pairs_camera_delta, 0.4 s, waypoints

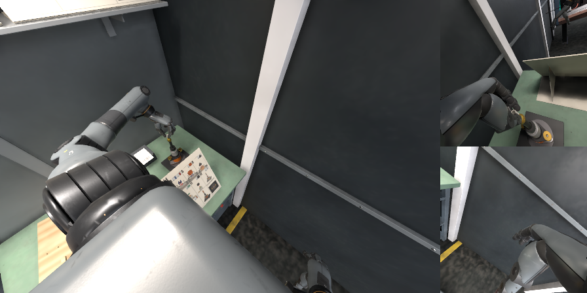R 305 459 543, -1 62 79, 64 -60 47, 96, tips 17 -13 122, 29 106 123, 6 107 125, -18 107 121. L -286 -63 794, -1 73 68, -99 6 -9, 6, tips 17 -34 124, 24 -55 125, 6 -58 125, -13 -41 61. Base. Head 40 52. Camera 1654, 0 -62 -78

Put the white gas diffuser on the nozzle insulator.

R: position x=+0 y=+0 z=+0 rotation rx=+0.5 ry=+0.3 rz=-0.3 thumb thumb_x=+0 thumb_y=+0 thumb_z=+0 index index_x=+0 index_y=+0 index_z=+0 middle middle_x=+0 middle_y=+0 middle_z=+0 ring ring_x=+0 ring_y=+0 ring_z=+0 | L: position x=+0 y=+1 z=+2 grip=-6 thumb thumb_x=+0 thumb_y=-4 thumb_z=-2 index index_x=-1 index_y=+3 index_z=+0 middle middle_x=+0 middle_y=+2 middle_z=-1 ring ring_x=+0 ring_y=+0 ring_z=+0 | base forward=+0 left=+0 turn_left=+0.0
